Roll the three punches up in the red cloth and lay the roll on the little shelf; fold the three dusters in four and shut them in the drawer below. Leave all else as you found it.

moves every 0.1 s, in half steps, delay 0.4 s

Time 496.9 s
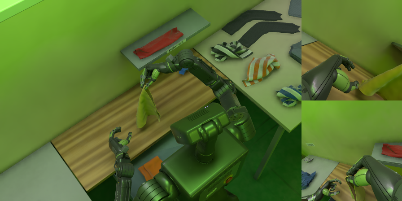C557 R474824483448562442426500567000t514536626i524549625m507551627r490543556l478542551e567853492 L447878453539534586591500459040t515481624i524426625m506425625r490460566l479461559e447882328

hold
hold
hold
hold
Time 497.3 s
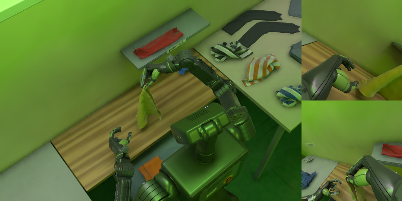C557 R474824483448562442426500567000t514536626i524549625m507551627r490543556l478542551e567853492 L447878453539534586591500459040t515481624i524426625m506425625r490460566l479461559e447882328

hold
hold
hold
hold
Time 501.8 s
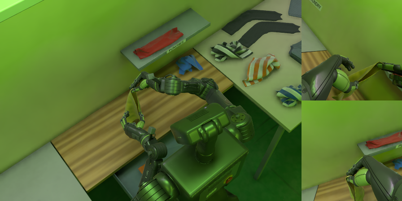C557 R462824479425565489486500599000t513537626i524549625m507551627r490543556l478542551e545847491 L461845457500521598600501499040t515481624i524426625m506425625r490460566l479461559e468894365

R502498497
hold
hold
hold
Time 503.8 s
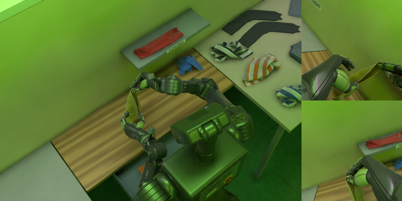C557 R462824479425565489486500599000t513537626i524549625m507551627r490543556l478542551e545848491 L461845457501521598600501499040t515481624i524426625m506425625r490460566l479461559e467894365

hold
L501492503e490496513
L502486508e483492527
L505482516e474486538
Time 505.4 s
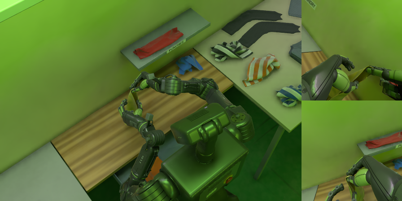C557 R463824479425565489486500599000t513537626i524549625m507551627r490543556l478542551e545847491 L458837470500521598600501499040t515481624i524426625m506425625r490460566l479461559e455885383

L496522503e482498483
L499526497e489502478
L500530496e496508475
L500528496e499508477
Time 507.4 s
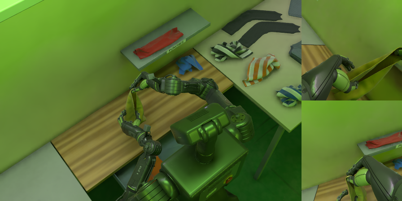C557 R462824479425565489486500599000t513537626i524549625m507551627r490543556l478542551e545848491 L455863469501521598600501499040t515481624i524426625m506425625r490460566l479461559e451889363

hold
hold
hold
hold
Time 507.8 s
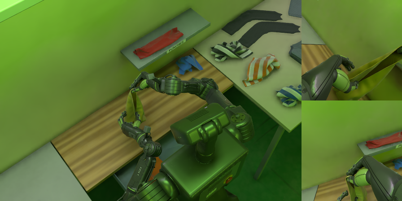C557 R462824479425565489486500599000t513537626i524549625m507551627r490543556l478542551e545848491 L456864469501521598600501499040t515481624i524426625m506425625r490460566l479461559e451889362

L497500494
L491504488
L489508482
L489512482
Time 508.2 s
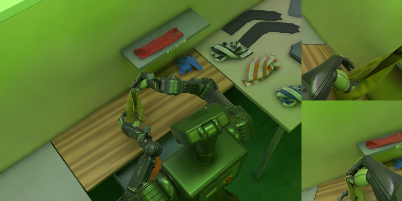C557 R462824479425565489486500599000t513537626i524549625m507551627r490543556l478542551e545848491 L456864469501521598600501499040t515481624i524426625m506425625r490460566l479461559e451889362

L491514483
L493518487
L497522489e496498479
L499524490e497498480
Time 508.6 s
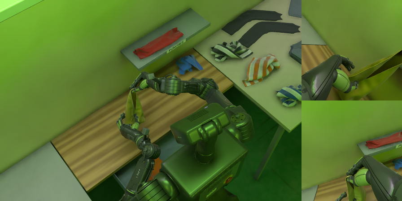C557 R462824479425565489486500599000t513537626i524549625m507551627r490543556l478542551e545848491 L453866466501521598600501499040t515481624i524426625m506425625r490460566l479461559e450889358

L499524490e499500481
L500524491e501500482
L500522491e502500485
L500518491e502500488
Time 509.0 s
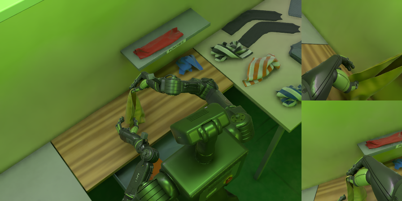C557 R462824479425565489486500599000t513537626i524549625m507551627r490543556l478542551e545848491 L452870464501521598600501499040t515481624i524426625m506425625r490460566l479461559e449888353

L501514494e502500492
L502508497e503500495
L502504497e501500498
hold
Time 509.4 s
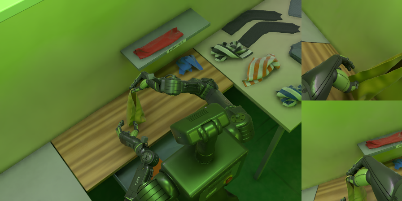C557 R462824479425565489486500599000t513537626i524549625m507551627r490543556l478542551e545848491 L452876462501521598600501499040t515481624i524426625m506425625r490460566l479461559e450889349

hold
hold
hold
hold
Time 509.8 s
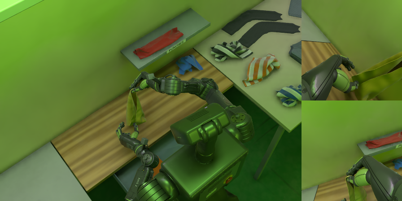C557 R462824479425565489486500599000t513537626i524549625m507551627r490543556l478542551e545848491 L452877462501521598600501499040t515481624i524426625m506425625r490460566l479461559e450889348

L502498501500510500500t500498500i500501500m500502500
L502496501499520502500t500495500i500504500m500504500
L502496501499524502500m500504500
L502496501497524501500t500496500i500504500m500504500
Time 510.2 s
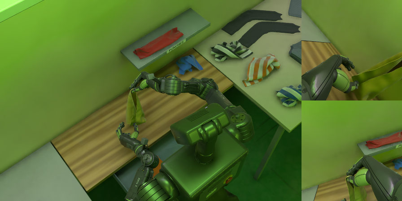C557 R462824479425565489486500599000t513537626i524549625m507551627r490543556l478542551e545848491 L452877462501521598600501499040t515481624i524426625m506425625r490460566l479461559e450889348

L501496503498524499500t500496500i500504500m500504500e453466485
L501494503498524499500t500496500m500504500
L502496501497524501500t500496500i500504500m500504500
L502496501499526502500t500496500i500503500m500504500
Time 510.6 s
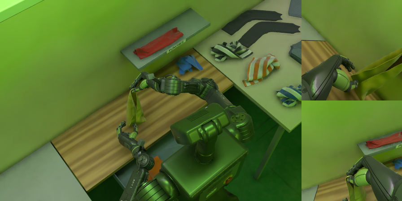C557 R462824479425565489486500599000t513537626i524549625m507551627r490543556l478542551e545848491 L453877462516522596599501483031t515476624i524430625m506430625r490460566l479461559e442884345

L502494501499526502500t499496500i500504500m500504500
L503494499498522499500t499496500i500504500m500504500
L505496498498514499500t500496500m500504500
L506498497t500495500i500504500m500504500
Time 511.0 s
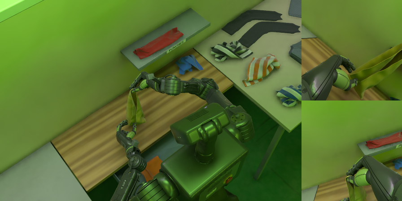C557 R462824479425565489486500599000t513537626i524549625m507551627r490543556l478542551e545847490 L454876463533523591594501466021t516471624i524434625m506435625r490460566l479461559e434877342

L508498498t500495500i500504500m500504500
L508498498t500495500i500504500m500504500
L506498497t500495500i500504500m500504500
Lt500495500i500504500m500504500
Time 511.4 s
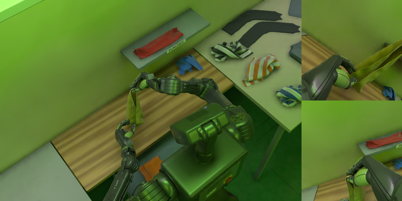C557 R462824479425565489486500599000t513537626i524549625m507551627r490543556l478542551e545847490 L455876463543524587590500456012t515466625i524439625m506440625r490460566l479461559e429873341

Lt500495500i500504500m500504500
Lt500494500i500504500m500504500
Li500505500m500505500
Lt500494499i500505500m500506500
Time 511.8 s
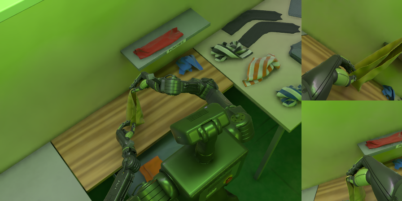C557 R462824479425565489486500599000t513537626i524549625m507551627r490543556l478542551e545847491 L456876462543524587590500456000t515460625i524444625m506445625r490460566l479461559e430873340

Lt500497499i499507499m500507499
Lt500491498i499504499m500504498
Lt501484496i498506498m499506497r500500499l500500499
Lt501479493i497507497m499508495r500500497l500500497
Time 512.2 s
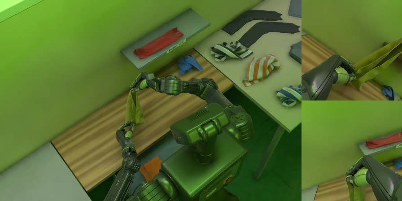C557 R462824479425565489486500599000t513537626i524549625m507551627r490543556l478542551e545847490 L455876462543524587590500456000t515459626i525447626m506448627r490460566l479461559e430873340

Lt502478492i497509496
Lm499509495r500500497l501500497
L502496501r500500497
Ll501499498
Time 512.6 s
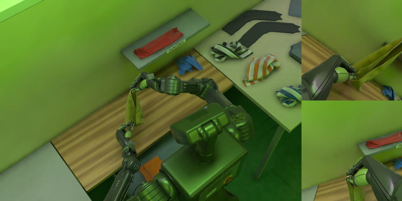C557 R462824479425565489486500599000t513537626i524549625m507551627r490543556l478542551e545847490 L455876462543524587590500456000t515458626i524448626m506449627r490460565l479461558e430873340

L503498499m500509495r500500497l500500498
Lt502481493l500500498
Lr500499497l500500498
Ll500499498
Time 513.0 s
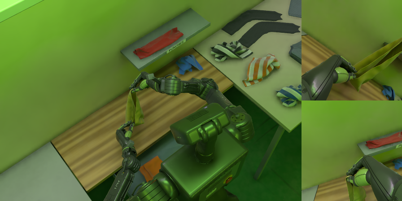C557 R462824479425565489486500599000t513537626i524549625m507551627r490543556l478542551e545847490 L455876463543524587590500456000t515457625i525448626m505449626r490460561l479460555e429873341

hold
Lr500499499l500499499
Ll500499499
Lr500499499
R503500499 L499498497499500502500r499499499
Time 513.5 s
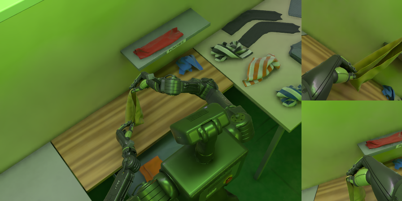C557 R462824479425565489486500599000t513537626i524549625m507551627r490543556l478542551e545847490 L456876463543524587590500456000t515457625i525448626m506449626r490459557l478459551e430873341

R503502499499496502500 L491496495497502505500r499499499
R503506499499494502500 L483494490493506508500r500499499
R503508499502492501500 L477494487492508509500
R502508497502490501500 L475492484490508510500
R505510496501490503500 L474490481489508512500e459444486
R505510496499490502500 L474488481488508514500
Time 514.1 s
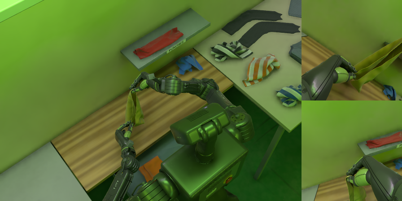C557 R462825479424564487484501599000t513537626i524549625m507551627r490543556l478542551e547849490 L453876462544528586589502454000t515457625i525448626m506449626r490458556l478458551e427870340

R505510496500488500500e523508504 L474488481488510514500
R505512496502488501500 L476486482488510514500
R507512495502488501500 L476486482488510514500
R506510494501490503500 L479486481489510512500
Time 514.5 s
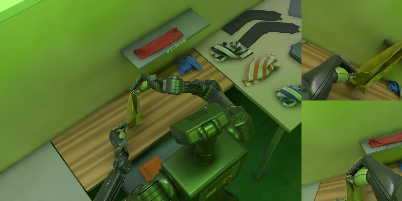C557 R463827478425564482477500597000t513537626i524548625m507551627r490543556l478542551e551852490 L448875458546538580586505449000t515456625i525448626m506449626r490457556l478458551e419859337

R505512496501490503500 L479484481489510512500
R505512496499488502500 L479484484488508514500
R507510495500488500500 L479482484488508514500
R507510495502490501500 L482482483488510514500
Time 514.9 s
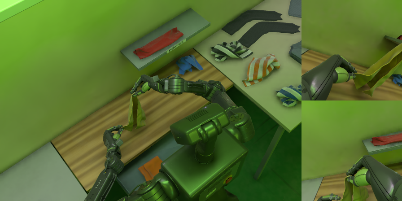C557 R463830477426564476468499595000t513537626i524548625m507551627r490543556l478542551e555854490 L442872454547549573581508442000t515456625i525448626m506449626r490457556l478458551e414848333

R506512494501490503500 L484480484488510514500
R507512492499488502500 L486480485488510514500
R508510493499488502500 L486480483488510514500
R507512495502488501500 L486478483489510512500
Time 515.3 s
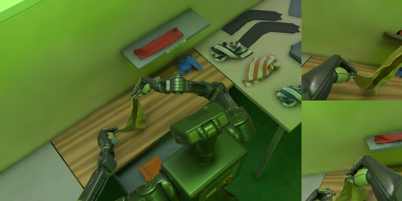C557 R464833476428563471461498592000t513537626i524548625m507551627r490543556l478542551e560856490 L437870450546560565576510436000t515456625i525448626m506449626r490457556l478458551e411838331

R507512492502490501500 L488478484489510512500
R507512492501490503500 L490478485488510514500
R508510493501488503500 L490478485488510514500
R508512493500488500500 L493478484488510514500
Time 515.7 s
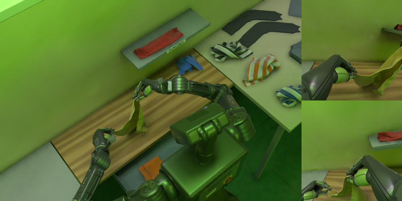C557 R465836475430563465453497588000t513537626i524548625m507551627r490543556l478542551e564858489 L433866446545570556570511430000t515456625i525448626m506449626r490457556l478458551e410830328

R509512492500490500500 L493476484488508514500
R509510492501490503500 L494476485488508514500
R508510491501488503500 L494476485488510514500
R508512491500488500500 L496474486489510512500
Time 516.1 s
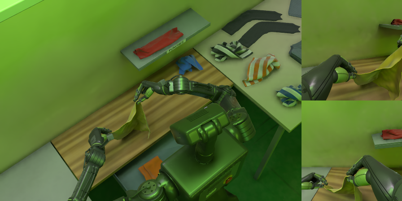C557 R466839473433562459446497584000t513537626i524548625m507551627r490543556l478542551e568860488 L431862442541579546564511424000t515456625i525448626m506449626r490457556l478458551e410825327

R510512490500488500500 L498474487489510512500
R510512490501490503500 L500474488488510514500
R510510490501490503500 L500474488488510514500
R509512489500488500500 L501474487488508514500
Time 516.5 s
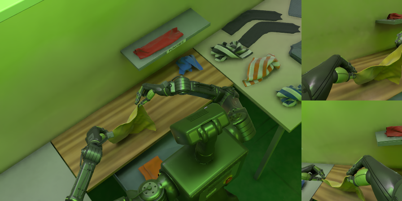C557 R467841471436562454439496579000t514537626i524548625m507551627r490543556l478542551e572862487 L429858439536586536558510419000t515456625i525448626m506449626r490457556l478458551e409822327

R509512489502488501500 L502474488488508514500
R509510489501490503500 L504474489489508512500
R510508490499490502500 L506476490491508511500
R509508492500492500500 L508480491492508509500
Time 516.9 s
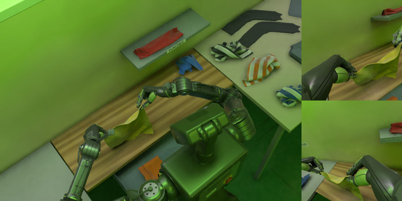C557 R469844469440562449433495574000t514537626i524548625m507551627r490543556l478542551e575863486 L428853436529592526551508415000t515456625i525448626m506449626r490457556l478458551e409820328

R507506492502494501500 L507484492493506508500
R506504494 L506488494
R504500497500498500500
hold
